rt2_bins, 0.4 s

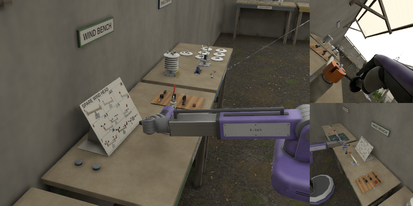R 658 -130 169, -25 -70 -67, -6 -68 73, 1, tips 15 39 122, 24 55 121, 6 55 122, -8 29 64, -17 31 56. Base. Camera 235 1214 938, 33 -84 -44, -93 -38 2

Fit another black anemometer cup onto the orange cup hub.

0 128 130 130 128 128 128 171 128 117 129 128 138 129 128 138 129 127 129 136 127 128 136 128 128 128
